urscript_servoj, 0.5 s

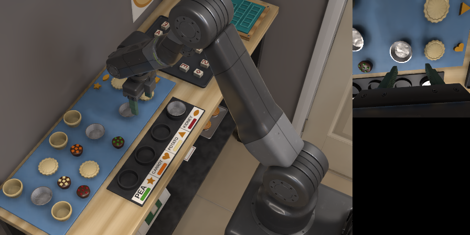R joints 7 46 85 0 48 -6, 562 -125 61, 0 0 -100, -1 -100 0, 67. Torso joints 508. Base. Camera 13 663 1226, 29 -54 -79, -88 -48 0
servoj([0.1161, 0.8056, 1.4919, -0.0046, 0.8444, -0.1037])
rq_move(101)
set_torso([0.508])
set_base([0.000, 0.000, 0.0000])

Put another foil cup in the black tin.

servoj([0.0688, 0.8673, 1.3932, -0.0014, 0.8791, -0.0583])
set_base([0.000, 0.000, 0.0001])
